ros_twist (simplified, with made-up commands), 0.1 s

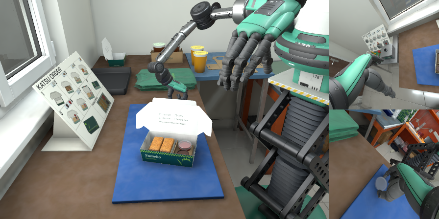R 276 -450 26, 0 1 -100, -95 31 1, 27, tips 15 18 124, 14 76 125, 6 43 71, -9 41 63, -21 39 57. L 501 124 398, 0 0 -100, -100 0 0, 96, tips 15 12 123, 21 -106 124, 4 -106 125, -13 -107 122, -28 -104 102. Base. Camera 861 429 568, -44 -76 -48, -86 51 -3

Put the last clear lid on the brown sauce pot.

right_twist: {linear: {x: -0.002, y: 0.002, z: 0.053}, angular: {x: 0.00, y: 0.00, z: 0.00}}
right_gripper: {position: 0.012}
right_thumb: {thumb_x: 0.000, thumb_y: 0.000, thumb_z: 0.000}
right_index: {index_x: 0.000, index_y: 0.000, index_z: 0.000}
right_middle: {middle_x: 0.000, middle_y: 0.000, middle_z: 0.000}
right_ring: {ring_x: 0.000, ring_y: 0.000, ring_z: 0.000}
right_little: {little_x: 0.000, little_y: 0.000, little_z: 0.000}
left_twist: {linear: {x: 0.000, y: 0.000, z: 0.000}, angular: {x: 0.00, y: 0.00, z: 0.00}}
left_gripper: {position: 0.096}
left_thumb: {thumb_x: 0.000, thumb_y: 0.000, thumb_z: 0.000}
left_index: {index_x: 0.000, index_y: 0.000, index_z: 0.000}
left_middle: {middle_x: 0.000, middle_y: 0.000, middle_z: 0.000}
left_ring: {ring_x: 0.000, ring_y: 0.000, ring_z: 0.000}
left_little: {little_x: 0.000, little_y: 0.000, little_z: 0.000}
cmd_vel: {linear: {x: 0.000, y: 0.000}, angular: {z: 0.00}}
